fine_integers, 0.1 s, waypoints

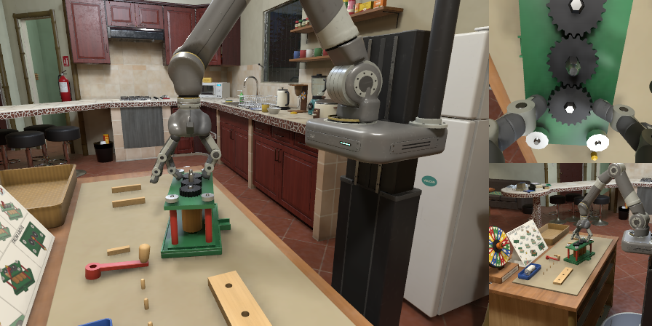R 495 -143 162, 0 0 -100, 93 -36 0, 52, tips 0 -40 175, 30 97 176, 0 36 177, -30 95 176. Base. Camera 754 646 412, -46 -85 -26, -88 47 0
49479,-14325,16153,25872,17805,-1,5240,0,-3966,17525,3034,9720,17569,0,3605,17713,-3034,9456,17615,0,0,0

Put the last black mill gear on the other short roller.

49475,-14324,16151,25887,17837,65,6612,0,-4653,17576,3034,11445,16528,0,4316,17761,-3034,11649,16377,-13,0,-2
